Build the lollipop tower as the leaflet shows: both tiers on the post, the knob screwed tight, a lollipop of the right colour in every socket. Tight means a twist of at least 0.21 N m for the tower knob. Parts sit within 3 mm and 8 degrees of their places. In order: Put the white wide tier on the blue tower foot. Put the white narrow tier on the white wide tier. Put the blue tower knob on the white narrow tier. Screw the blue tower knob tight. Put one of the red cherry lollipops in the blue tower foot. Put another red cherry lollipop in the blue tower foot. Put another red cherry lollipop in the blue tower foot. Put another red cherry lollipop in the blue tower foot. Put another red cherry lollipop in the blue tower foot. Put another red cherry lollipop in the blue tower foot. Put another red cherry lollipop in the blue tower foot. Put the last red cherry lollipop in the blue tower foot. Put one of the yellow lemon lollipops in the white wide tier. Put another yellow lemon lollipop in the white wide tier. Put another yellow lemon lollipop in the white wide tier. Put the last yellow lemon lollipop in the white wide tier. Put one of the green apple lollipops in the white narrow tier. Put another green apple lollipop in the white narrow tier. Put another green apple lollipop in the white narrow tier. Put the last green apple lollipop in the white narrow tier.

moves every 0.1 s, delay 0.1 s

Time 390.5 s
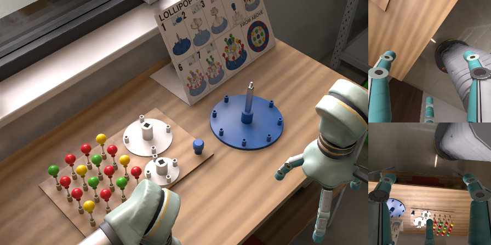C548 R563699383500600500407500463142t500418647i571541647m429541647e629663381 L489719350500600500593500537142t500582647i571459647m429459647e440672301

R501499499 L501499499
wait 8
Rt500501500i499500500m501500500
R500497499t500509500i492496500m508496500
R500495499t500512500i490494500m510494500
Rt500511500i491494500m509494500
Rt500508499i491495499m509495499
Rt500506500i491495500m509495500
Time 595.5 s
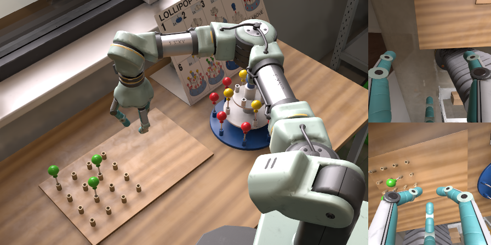C548 R467740464501600500600499502034t500474646i522512646m479513647e537681471 L438696315500600500529500596142t500582647i571459647m429459647e445649246

R446517469
R453517473
R468515481
R483511489
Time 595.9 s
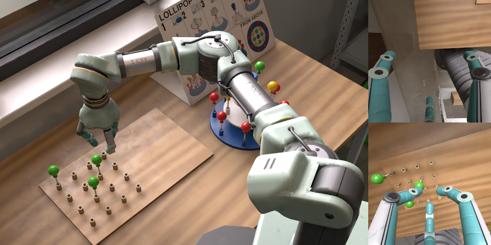C548 R448747453500600500600500501034t500474646i522512646m479513647e518684465 L438696315500600500529500596142t500582647i571459647m429459647e445649246

R495506496
R500502499
hold
hold
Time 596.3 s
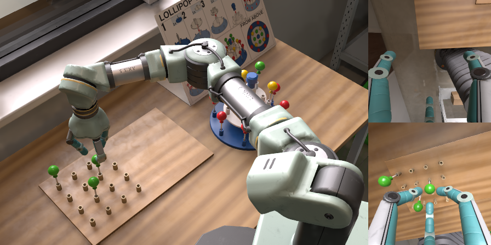C548 R443750450500600500600500501034t500474646i522512646m479513647e513686462 L438696314500600500529500596142t500582647i571459647m429459647e445649246

R501499499
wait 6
R502499500
hold
hold
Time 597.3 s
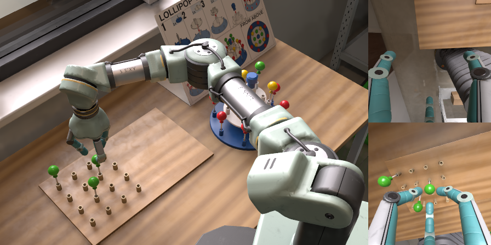C548 R443750450500600500600500501034t500474646i522512646m479513647e513687462 L438696314500600500529500596142t500582647i571459647m429459647e445649246

hold
R501505499
R500512500
R500517500
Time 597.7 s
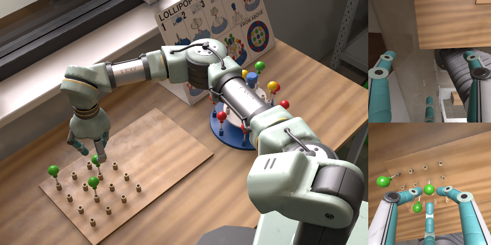C548 R443751451500600500600500501034t500474646i522512646m479513647e514687462 L438696314500600500529500596142t500582647i571459647m429459647e445649246

R501516500
R501512499
R501508499t500504500i497498500m504498500
R501504499t500510500i496498500m504497500
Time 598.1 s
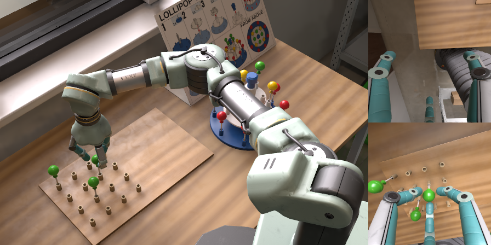C548 R443757451500600500600500501034t500475646i522512646m479513647e513690462 L438696315500600500529500596142t500582647i571459647m429459647e445649246

Rt500504500i496498500m504497500
R501500499t500505500i496498500m505497500
Ri496498500
Rt500501500i499499500m502499499
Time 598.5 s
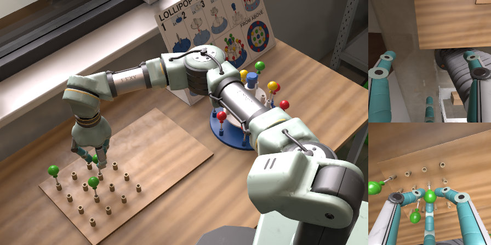C548 R443758451500600500600500501023t500482647i518510647m483510647e513691462 L438696314500600500529500596142t500582647i571459647m429459647e445649246

Rt500503498i495497497m506497497
Rt500507497i491495495m510494495
R501497499t500508496i489495494m511494494
R501485499i490495495
R502470499
R510455502
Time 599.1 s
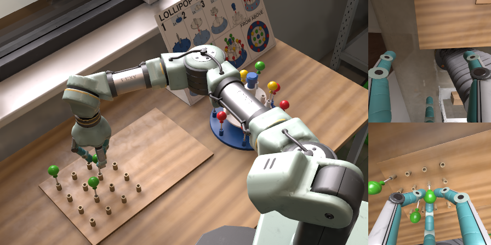C548 R443757451500600500600500501020t500483646i516509646m484509646e513690462 L438696315500600500529500596142t500582647i571459647m429459647e445649246

R520448507500501499500
R535450513500506499500
R546458518500511500500
R551470519500517500500
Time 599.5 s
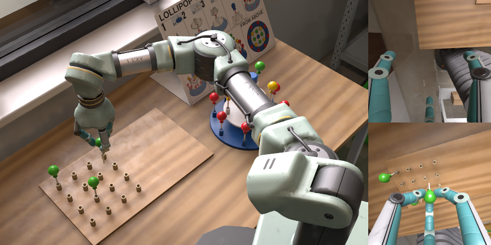C548 R449741453500600500600500499020t500483646i516509646m484509646e519682465 L438696314500600500529500596142t500582647i571459647m429459647e445649246

R550479519500521500500
R547485518500524499500
R545488517500524499500
R544490517500524499500
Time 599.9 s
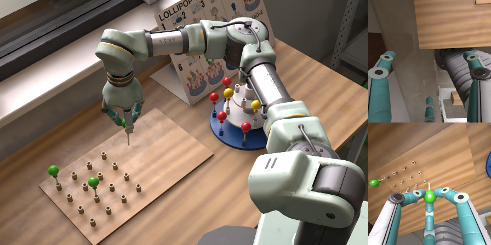C548 R466733461500600500597500476020t500483646i516509646m484509646e536678471 L438696315500600500529500596142t500582647i571459647m429459647e445649246

R545492517500524500500
R546492517500524500500
R546493517500524500500
R545493517500524500500
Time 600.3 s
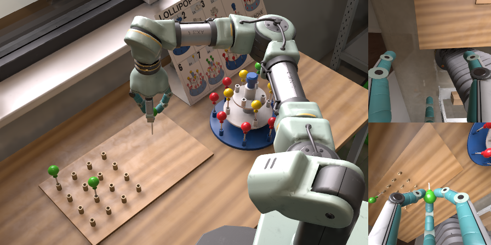C548 R481730468500600500586500449020t500483646i516509646m484509646e552679473 L438696315500600500529500596142t500582647i571459647m429459647e445649246

R545493517500524500500
R545492517500524499500
R545492517500524499500
R545492517500524500500
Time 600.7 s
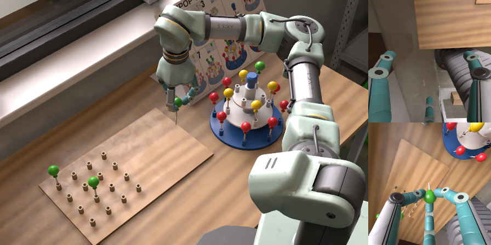C548 R497728475500600500567500426020t500483646i516509646m484509646e567679473 L438696315500600500529500596142t500582647i571459647m429459647e445649246

R545493517500524500500
R546493517500524500500
R545493517500524499500
R545492516500524499500
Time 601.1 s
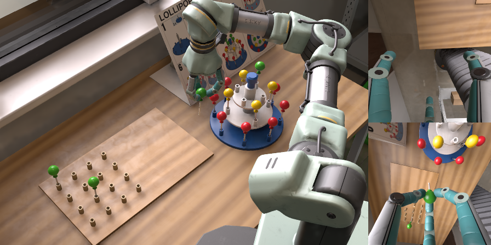C548 R512726481500600500543500410020t500483646i516509646m484509646e581680470 L438696315500600500529500596142t500582647i571459647m429459647e445649246

R545492516500524500500
R546493517501524500500
R547493517501524500500e529504487
R549494518500524499500e527504486
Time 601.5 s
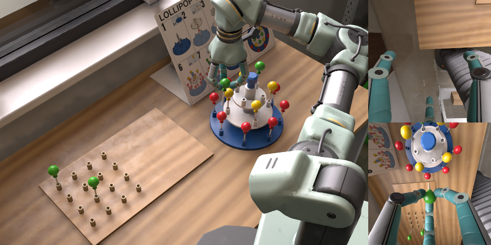C548 R527724488500600500515500401020t500483646i516509646m484509646e593681466 L438696315500600500529500596142t500582647i571459647m429459647e445649246

R552494520500522500500e525503485
R552496520500517500500e526500485
R549499518500511500500e523500485
R535503512
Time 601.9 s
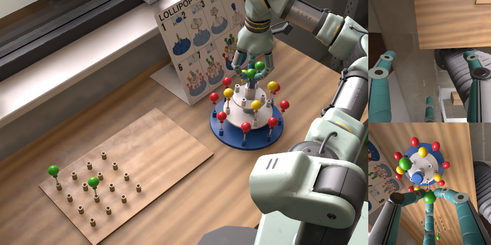C548 R545723496500600500488500401020t500483646i516509646m484509646e603682461 L438696315500600500529500596142t500582647i571459647m429459647e445649246

R519504506501502499500
R507503501
R502501500
hold
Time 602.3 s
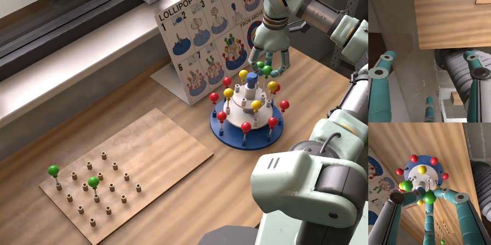C548 R554724500500600500483500401020t500483646i516509646m484509646e608682458 L438696315500600500529500596142t500582647i571459647m429459647e445649246

R501499499500500500500
hold
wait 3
R499498498
hold
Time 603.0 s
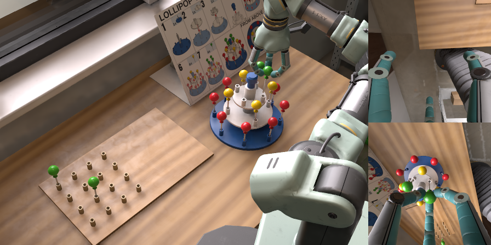C548 R554725500500600500483500401020t500483646i516509646m484509646e608682458 L438696315500600500529500596142t500582647i571459647m429459647e445649246

hold
hold
R500502498500500499500
R500506498499500498500
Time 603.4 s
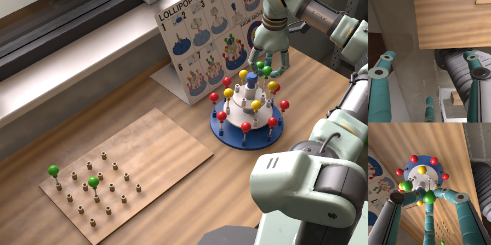C548 R554725500500600500483500401020t500483646i516509646m484509646e608682458 L438696315500600500529500596142t500582647i571459647m429459647e445649246

R500511498
R501514498
R501515498
R502515498t500505498i493496497m507496497
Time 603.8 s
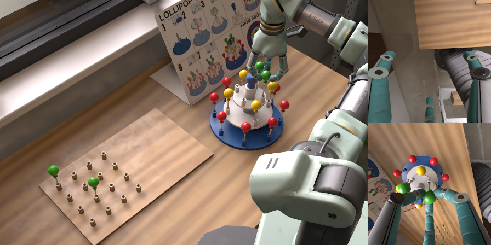C548 R553729499502600499484500401020t500483646i516509646m484509646e607683458 L438696315500600500529500596142t500582647i571459647m429459647e445649246

R501510498t500502499i498499499m503499499
Rt500499500i501500500m499500500
Rt500498500i502501500m498501500
R501499499t500497500i503501500m497501500
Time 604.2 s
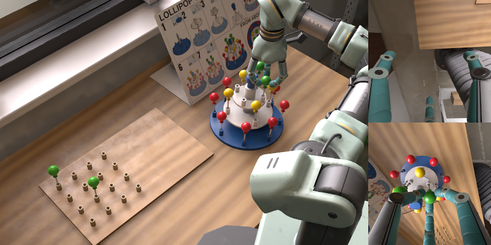C548 R554733499502600499484500401023t500481646i518510646m483510647e608684458 L438696315500600500529500596142t500582647i571459647m429459647e445649246

Rt500496500i503502500m497502500
Rt500495500i504502500m496503500
Rt500496500
R500497498t500497501
R500488498501500501500i501501501
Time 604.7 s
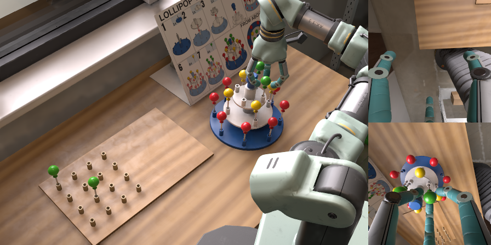C548 R554733499502600499484500401032t500476646i522512646m479512647e608684458 L438696315500600500529500596142t500582647i571459647m429459647e445649246

R498480497501500502500i500501500m501500500
R488477491i499500500m500499500e494498504
R474482484t500501500i499500500m500499500
R457490475m499500500
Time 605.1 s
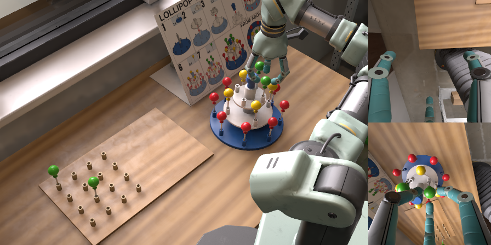C548 R553728498501600500483500401034t500474647i522513646m479512647e608683458 L438696315500600500529500596142t500582647i571459647m429459647e445649246

R447498470
R441504466m500501500
R440507465
R440509464500500501500
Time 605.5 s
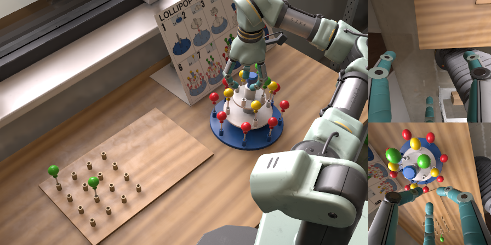C548 R536727489501600500483500401034t500475647i522513647m478512647e599683463 L438696315500600500529500596142t500582647i571459647m429459647e445649246

R441510464
R441511464
R441511465
R440512465
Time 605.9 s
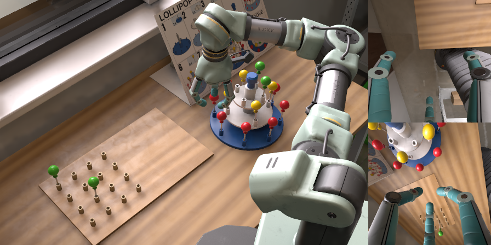C548 R515731476501600500483501401034t500475647i522513647m478513647e584682469 L438696315500600500529500596142t500582647i571459647m429459647e445649246

R440512465
R440511464500499501500
R441511465e434492504
R441511464
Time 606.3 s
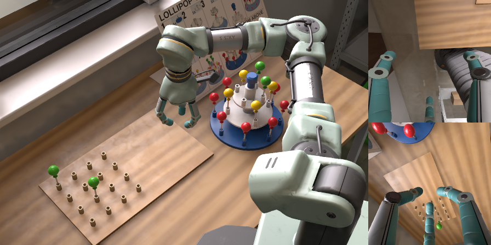C548 R494735464501600500484501401034t500475647i522513647m478513647e564679473 L438696315500600500529500596142t500582647i571459647m429459647e445649246

R441511465
R440511465
R441512465
R441512465
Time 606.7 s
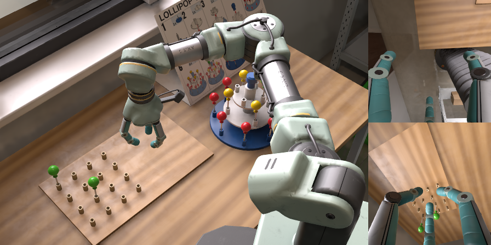C548 R473740451501600501484501401034t500475647i522513647m478513647e541677472 L438696315500600500529500596142t500582647i571459647m429459647e445649246

R442513465
R444514467
R450516470
R465514479
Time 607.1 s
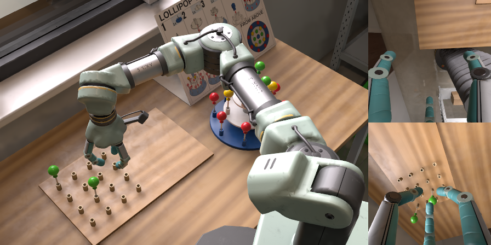C548 R453745439501600500484501401034t500475647i522513647m478513647e518680465 L438696315500600500529500596142t500582647i571459647m429459647e445649246

R481512487
R493507495
hold
hold
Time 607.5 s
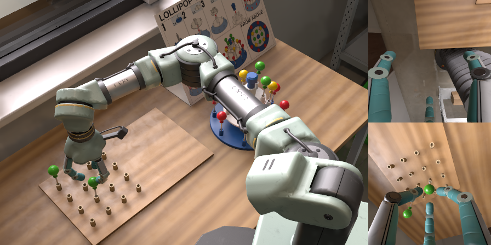C548 R443750433500600501484501401034t500475647i522513647m478513647e508683460 L438696314500600500529500596142t500582647i571459647m429459647e445649246

R501499500
hold
R501499499
R501499499
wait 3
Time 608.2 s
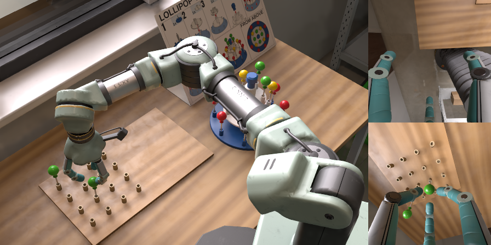C548 R443750433500600501484500401034t500475647i522513647m478513647e508683460 L438696314500600500529500596142t500582647i571459647m429459647e445649246

hold
R502499500
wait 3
R501505500
R502512500
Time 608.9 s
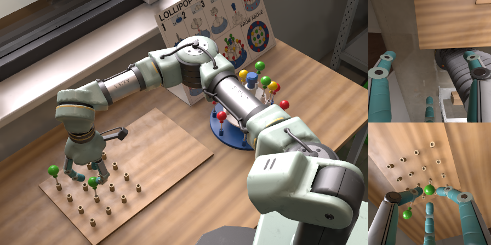C548 R444751433500600501484500401034t500475647i522513647m478513647e509683460 L438696314500600500529500596142t500582647i571459647m429459647e445649246

R502516500
R502515500500499500500
R501511500
R501508500t500505500i497498500m504498500
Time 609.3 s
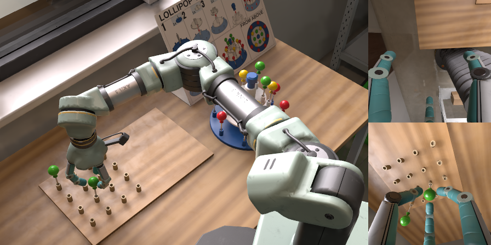C548 R444756433500600500485500401034t500475647i522513647m478513647e509686460 L438696314500600500529500596142t500582647i571459647m429459647e445649246

R501505499t500506500i496498500m504497500
Rt500506500i496498500m504497500
R500500499t500505500i496497500m504497500
Ri496497500m504497500
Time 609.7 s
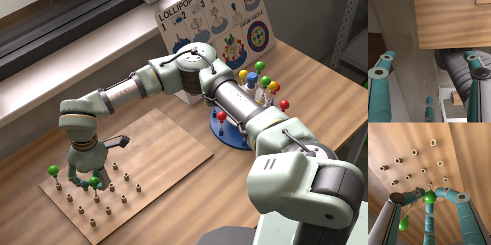C548 R444758433500600500485500401024t500481647i518511647m482510647e509687460 L438696314500600500529500596142t500582647i571459647m429459647e445649246

Rt500502499i498499499m502499499
Rt500505497i494497496m506496496
Rt500509495i490494494m510494494
R501497500i489494494m511494494
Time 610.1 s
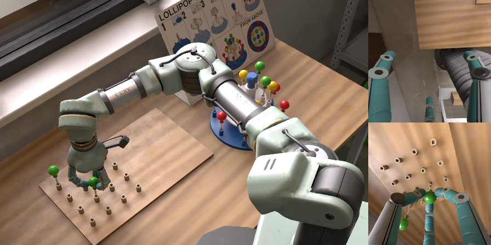C548 R444758433500600500485500401022t500483647i517510646m483510646e508687459 L438696314500600500529500596142t500582647i571459647m429459647e445649246

R501485500
R503471501
R510458506
R520453513499499500500
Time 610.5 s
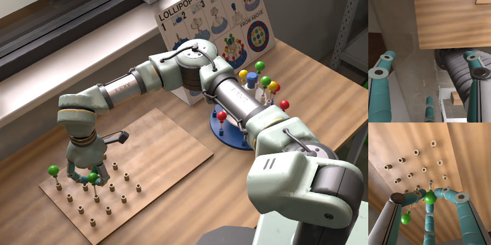C548 R444753434500600500485500401020t500483646i517510646m484510646e509685460 L438696314500600500529500596142t500582647i571459647m429459647e445649246

R532455523499495500500
R542460531500490500500
R548469536500484499500
R550475537500479499500
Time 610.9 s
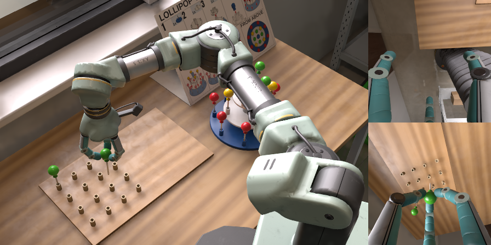C548 R455738442499600500492500400020t500483646i517510646m484510646e519677465 L438696314500600500529500596142t500582647i571459647m429459647e445649246

R551480537500477499500
R551483538500476500500
R551484538500476500500
R551485538500476499500
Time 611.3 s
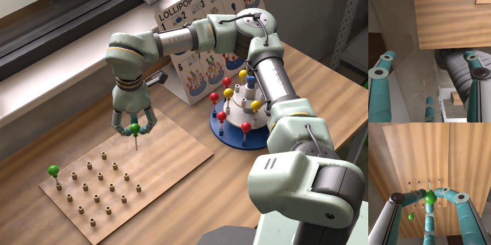C548 R472731456500600500520500402020t500483646i517510646m484510646e539673471 L438696315500600500529500596142t500582647i571459647m429459647e445649246

R551485538500476499500
R551486537500476499500
R551486537501475500500
R551486537501475500500
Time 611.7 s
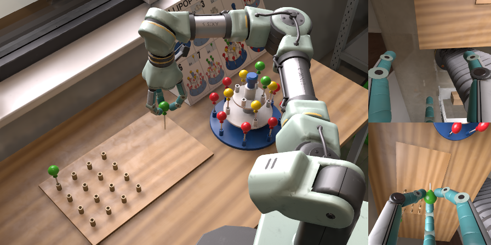C548 R489727471500600499547499412020t500483646i517510646m484510646e557674473 L438696315500600500529500596142t500582647i571459647m429459647e445649246

R551485538501475500500i489496496m510493495
R551485538500476499500
R551486537500476499500
R551486537500476499500
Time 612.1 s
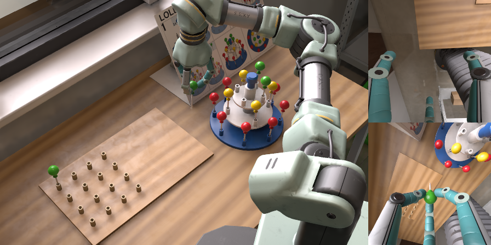C548 R506722485500600500571500429021t500484646i517510646m484509646e573678472 L438696315500600500529500596142t500582647i571459647m429459647e445649246

R552488538500476500500
R553490539500477500500
R553496539501482500500
R550503537501487499500
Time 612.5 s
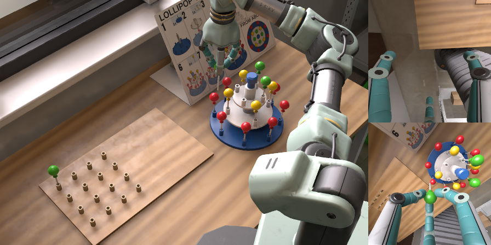C548 R524719499499600499587500451021t500484646i517510646m483509646e583682470 L438696315500600500529500596142t500582647i571459647m429459647e445649246

R538512528
R525518518e510501497
R512515508
R505508502
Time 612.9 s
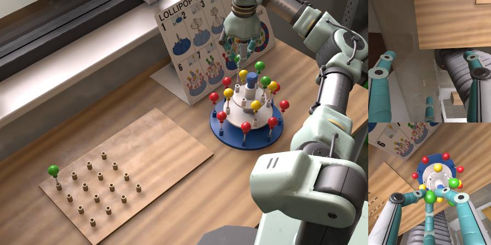C548 R536723510500600499591500459021t500484646i517510646m483509646e589684468 L438696315500600500529500596142t500582647i571459647m429459647e445649246

hold
hold
Rt500507497i489494495m511494495
hold
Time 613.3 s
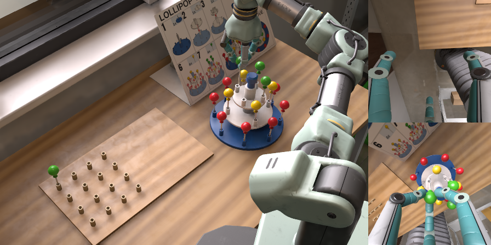C548 R537725510500600500591500459021t500484646i517510646m483509646e590684467 L438696315500600500529500596142t500582647i571459647m429459647e445649246

hold
hold
hold
R500498498
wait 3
R501501498502500502500
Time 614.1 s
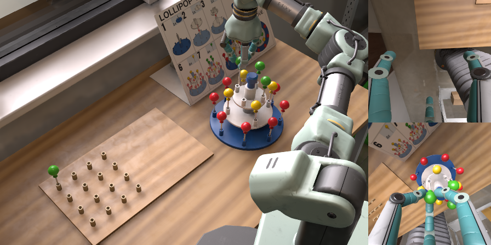C548 R536725510500600500591500459021t500483646i517510646m484509646e590684467 L438696315500600500529500596142t500582647i571459647m429459647e445649246

R500504498503500503500
R501510498
R501513499
R502515499
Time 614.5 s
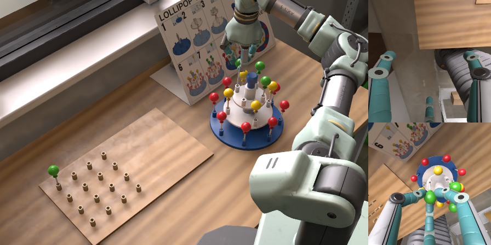C548 R536727510498600502591503459020t500483646i517510646m484510646e592685466 L438696315500600500529500596142t500582647i571459647m429459647e445649246

R501514499t500505498i491496496m508496496
R501510499t500502499i497499499m503498499
Rt500499500i501500500m499500500
Rt500498500i502501500m498501500
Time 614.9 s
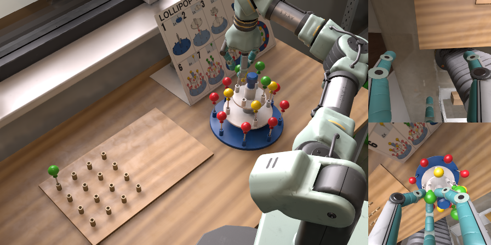C548 R536733510498600502591503459022t500483646i517510646m483510646e593687466 L438696315500600500529500596142t500582647i571459647m429459647e445649246

Rt500497500i503502500m497502500
Rt500496500i503502500m497502500
Rt500494500i504502500m496502500
Rt500495500i502501500
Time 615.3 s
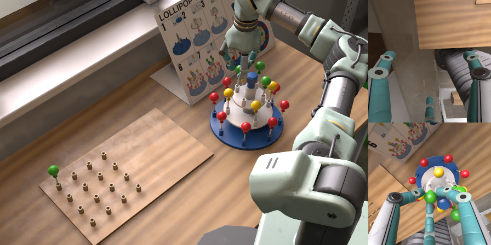C548 R536733510498600502591503459029t500479646i520512646m480512646e593687466 L438696315500600500529500596142t500582647i571459647m429459647e445649246

hold
R501495499
R500485499499500498500t500499500
R496475497498500498500t500500501m501500500
